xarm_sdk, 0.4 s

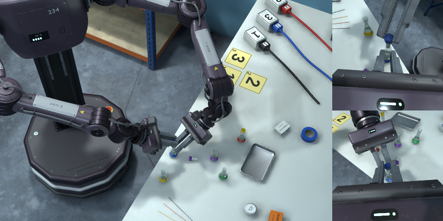R 561 280 99, 14 80 -58, 98 -17 0, 14. L 559 295 44, 14 -80 -58, -98 -18 0, 12. Camera 1343 -44 1527, -52 20 -83, 37 93 -1
right.set_servo_cartesian([561.3, 280.4, 99.3, 179.9, -54.5, 80.1])
right.set_gripper_position(107)
left.set_servo_cartesian([558.9, 294.9, 44.3, -179.9, -54.8, -80.0])
left.set_gripper_position(91)

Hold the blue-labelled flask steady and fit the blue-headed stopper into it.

right.set_servo_cartesian([559.9, 280.6, 96.3, 178.4, -53.0, 81.3])
right.set_gripper_position(0)
left.set_servo_cartesian([559.5, 295.2, 44.2, -179.9, -54.8, -80.0])
left.set_gripper_position(0)
